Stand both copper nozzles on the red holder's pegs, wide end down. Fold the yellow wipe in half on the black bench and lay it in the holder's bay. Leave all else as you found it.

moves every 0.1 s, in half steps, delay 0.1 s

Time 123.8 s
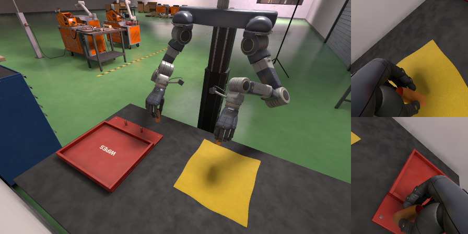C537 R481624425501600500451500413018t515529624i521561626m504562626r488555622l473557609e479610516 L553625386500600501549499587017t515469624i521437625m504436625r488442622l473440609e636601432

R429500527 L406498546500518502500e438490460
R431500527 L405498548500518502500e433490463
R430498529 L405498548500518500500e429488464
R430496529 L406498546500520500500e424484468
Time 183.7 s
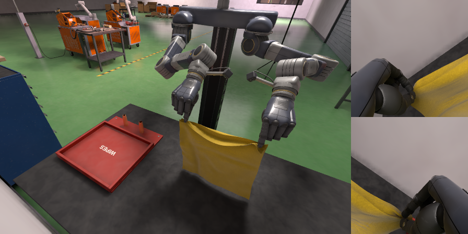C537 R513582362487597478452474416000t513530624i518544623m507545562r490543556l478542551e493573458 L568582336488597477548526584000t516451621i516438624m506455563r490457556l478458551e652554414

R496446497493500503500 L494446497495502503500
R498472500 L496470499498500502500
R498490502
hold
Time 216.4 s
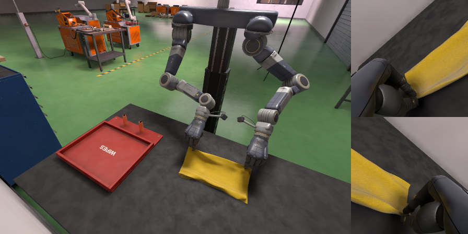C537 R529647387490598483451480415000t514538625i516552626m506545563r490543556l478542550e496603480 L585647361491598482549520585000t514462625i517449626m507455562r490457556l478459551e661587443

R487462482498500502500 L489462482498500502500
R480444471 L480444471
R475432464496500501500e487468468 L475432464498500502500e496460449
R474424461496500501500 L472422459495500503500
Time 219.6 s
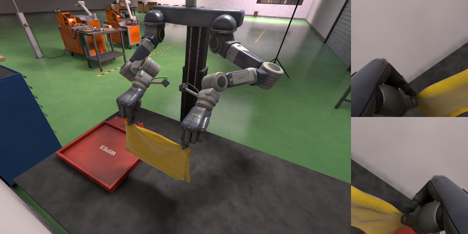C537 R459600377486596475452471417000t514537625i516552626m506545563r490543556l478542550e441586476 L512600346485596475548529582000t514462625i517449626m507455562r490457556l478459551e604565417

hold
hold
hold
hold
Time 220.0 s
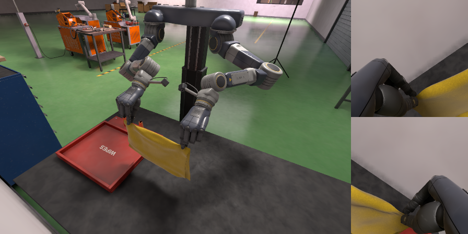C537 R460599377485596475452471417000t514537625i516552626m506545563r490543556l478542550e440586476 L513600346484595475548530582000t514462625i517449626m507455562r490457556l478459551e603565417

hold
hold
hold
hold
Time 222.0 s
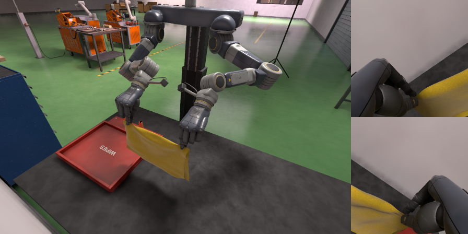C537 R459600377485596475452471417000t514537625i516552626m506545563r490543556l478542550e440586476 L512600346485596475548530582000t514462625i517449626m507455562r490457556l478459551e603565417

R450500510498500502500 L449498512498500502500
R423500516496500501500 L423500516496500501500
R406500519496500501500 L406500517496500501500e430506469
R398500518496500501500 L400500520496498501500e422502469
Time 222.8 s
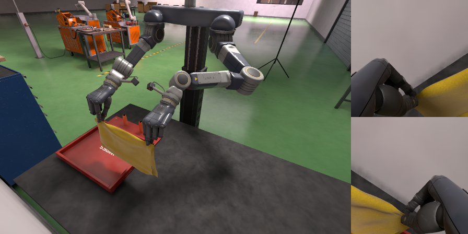C537 R426600382483594471453466419000t514537625i516552626m506545563r490543556l478542550e428590490 L479600351483594471547534581000t514462625i517449626m507455562r490457556l478459551e578567408

R398500518495500503500e472496534 L398500520496500501500
R398502520496500501500 L398500520495500503500
R398500520496500501500 L400500520493500503500
R400504518495500503500 L402506519e402494517
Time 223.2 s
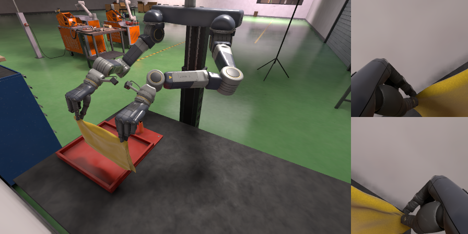C537 R403601385482593468453463420000t514537625i516552626m506545563r490543556l478542550e421589498 L456601355481593468547537580000t514462625i517449626m507455562r490457556l478459551e557567406

R408512516495500503500 L410512516495500503500e408488520
R435532512496500501500 L435532512e431504523
R465552506 L465552506e456520523
R493564507 L493566507e479528517
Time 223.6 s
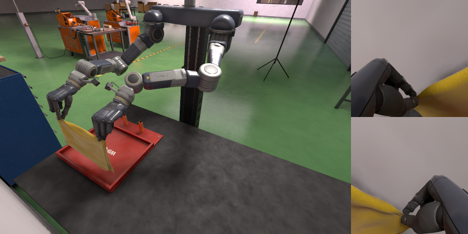C537 R383605388480592465454460421000t514537625i516552626m506545563r490543556l478542550e418589502 L437605358480592465546540579000t514462625i517449626m507455562r490457556l478459551e538566410

R508566513502500500500 L508566513500500500500
R522566530506500499500 L522564530504500499500
R529562547509500497500 L531562546509500495500
R535558558509500493500e518534541 L536560556511500494500
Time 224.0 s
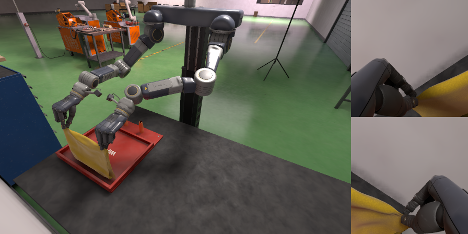C537 R384620391481592467454462420000t514537625i516552626m506545563r490543556l478542550e421595506 L437619361481592467546539580000t514462625i517449626m507455562r490457556l478459551e537573413

R537556561511500494500 L537556563511500494500
R539556563513500494500 L539556563511500494500e525528506
R539556563513500492500 L539556561511500494500e523526506
R537556561511500492500 L537556561511500494500e521528509
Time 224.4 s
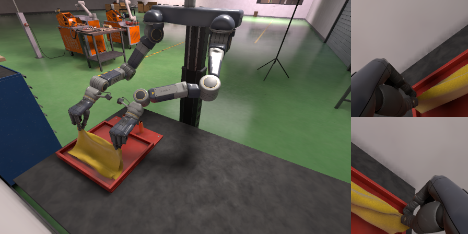C537 R391633405485595474452470417000t514537625i516552626m506545563r490543556l478542550e427603517 L444633374485595474548530583000t514462625i517449626m507455562r490457556l478459551e544581415

R535554558511500494500 L535554560511500492500e518528513
R532548554511500494500 L534548556511500494500e516526513
R530542551511500494500 L530544551511500494500
R527538545511500496500 L528538543511500494500
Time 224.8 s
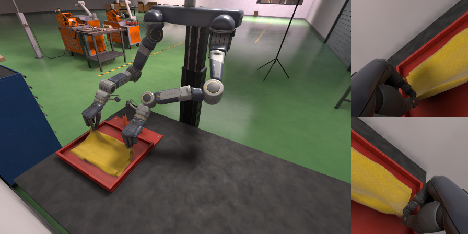C537 R399645418490598482451480415000t514538625i516552626m506545563r490543556l478542550e435610525 L452645388490598482549520585000t514462625i517449626m507455562r490457556l478459551e549587417

R524536540509500495500 L524534540509500495500
R523530536509500495500 L522532538509500495500
R519524531509500495500 L520526529507500495500
R511514518 L511514518505500497500
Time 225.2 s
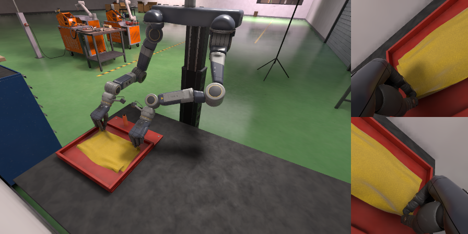C537 R404653427494599489450488414000t514538625i516552626m506545563r490543556l478542550e442614530 L457653397494599489550512586000t514461625i517449626m507455562r490457556l478459551e552592420

hold
hold
hold
L502498500
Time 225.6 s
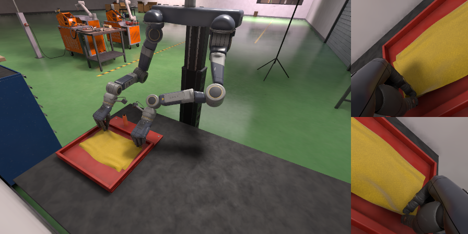C537 R406655429495600492450490414000t514538625i516552626m506545563r490543556l478542550e444615531 L459655399495600491550510586000t514461625i517449626m507455562r490457556l478459551e553593421

hold
hold
R504498501 L504498499
Le499494496
hold
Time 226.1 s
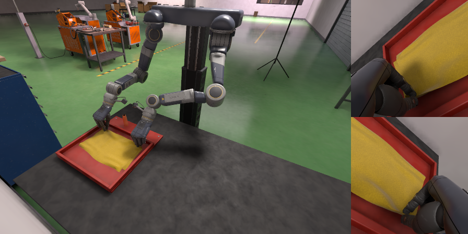C537 R406655429495600492450490414000t514538625i516552626m506545563r490543556l478542550e444615531 L459655399495600491550510586000t514461625i517449626m507455562r490457556l478459551e553592421

hold
hold
Rt503519493i503484493m500500501r500500501l500500501 Lt502483494i503517493m500500501r500500501
R502496502t502506497i501497498m500499505r500500503 Lt501495497i500503498m500501505r500501502l500501501
R502494502t502492499i499513501m500499509r500498508l501498505 L502496500t501509499i499488500m500499507r500502505l501502506
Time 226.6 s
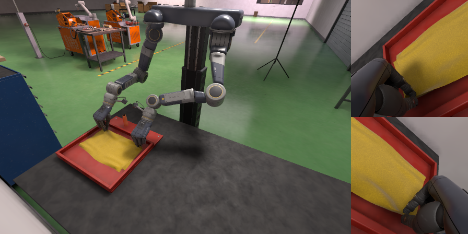C537 R406655429495600492450490414000t514538625i516552626m506545563r490543556l478542551e444614531 L459655399495600491550510586000t514461625i517449626m507455563r490457556l478459551e553592420

Rt501486500i498519501m500501507r500499506l501497507 L502494500t501514500i499484500m500501509r500502509l501502507
R500496500t500484500i498517499m500498504r500499503l501498506 L502494502t501516500i499481499m500501507
R500492500t500491500i499507499m500499503r500500502l500499504 L502492502t500508500i499490500r500501505l500500504
R502476502t500497500m500499503r500500502 L502476500l500500502
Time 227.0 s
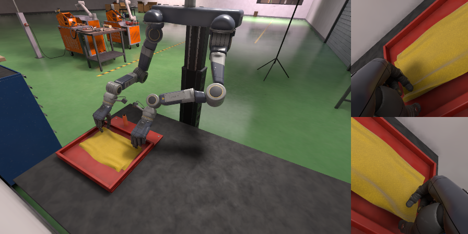C537 R406654429495600492450490414017t515525624i515569626m506543572r490541563l479539558e444614531 L459654399495600491550510586016t515475624i516432625m507456573r490459565l479461558e553592420

R502458502e480492501 L502458500
R502442502t500501500m500501501r500500502 L501444504i500501500
R503434507500498500500 L503434507e501476482
R506426513r500499501 L506428511e503474482
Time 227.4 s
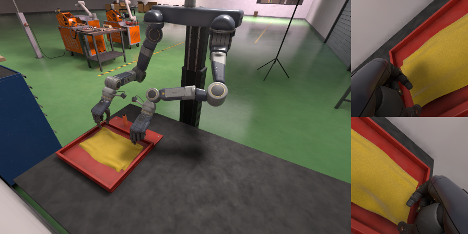C537 R406644430495599491450490414018t515524624i515570626m506543574r490541565l478539559e441613531 L459644399495600491550510586018t515476624i515430625m507456574r490460566l479461560e554590418

R511426520 L511426520e505478485
R519426531 L519426531e508482487
R526426543 L526428543e508484489
R528430551 L531432549e506486491
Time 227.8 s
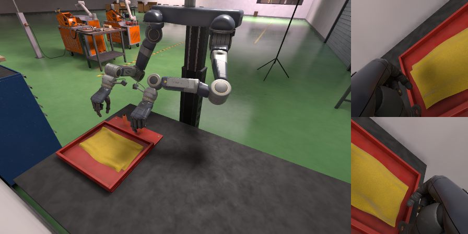C537 R409628435495599491451490413018t515524624i515570626m506544574r490540566l478539559e438612532 L462628404495600491550510586018t515476624i515430625m507456574r490460566l479461560e555585415

R530438551 L530438551e503488492
R528452543 L525452545e499492494
R519466531 L519466531e497494495
R509484518 L510482516500500500500e498496498
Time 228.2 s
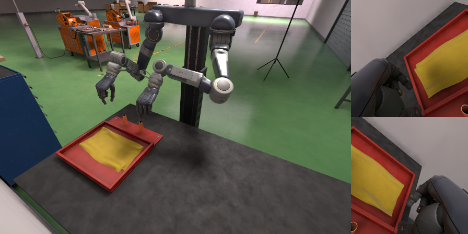C537 R414616445495599491451490413018t515524624i515570626m506544574r490540566l478539559e440612535 L468616414495599491550510586018t515476624i515430625m507456574r490460566l479461560e556582413

hold
hold
R502498500
hold
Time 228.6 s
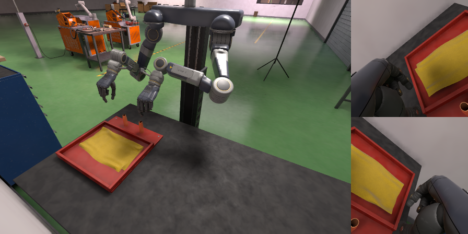C537 R415615446495600491451490413018t515524624i515570626m506544574r490540566l478539559e440613536 L468615415495599491550510586018t515476624i515430625m507456574r490460566l479461560e556582413

hold
L502500502
hold
L502500502
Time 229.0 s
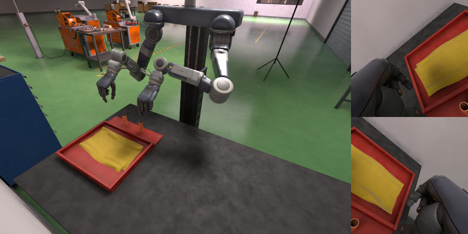C537 R415615446495600491451490413018t515524624i515570626m506544574r490540566l478539559e439612535 L468615415495599491550510586018t515476624i515430625m507456574r490460566l479461560e556582413

hold
hold
hold
hold
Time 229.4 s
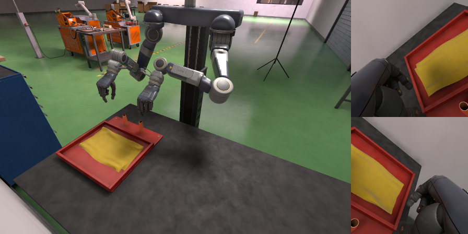C537 R415615446495600491451490413018t515524624i515570626m506544574r490540566l478539559e439612535 L468615415495599491550510586018t515476624i515430625m507456574r490460566l479461560e556582413

done
